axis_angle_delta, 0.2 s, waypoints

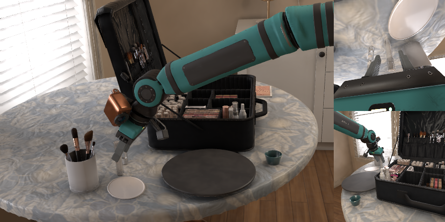R 743 505 72, 41 30 -86, -59 80 0, 50. Camera -291 1004 625, 79 -50 -36, -56 -83 -7

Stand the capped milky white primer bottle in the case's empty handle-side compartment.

position: 0.7 0.6 -1.0; rotation: 0.69 -0.72 0.10 0.1
